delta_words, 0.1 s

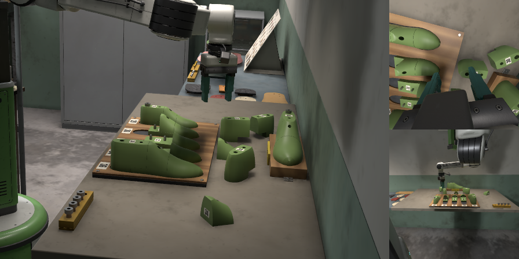R 86 446 1701, 0 100 0, 95 0 31, 60. Base. Camera 566, 2 31 95, 100 -5 0

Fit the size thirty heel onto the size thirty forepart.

R right 39 down 2 away 10 cw 18 B500500500
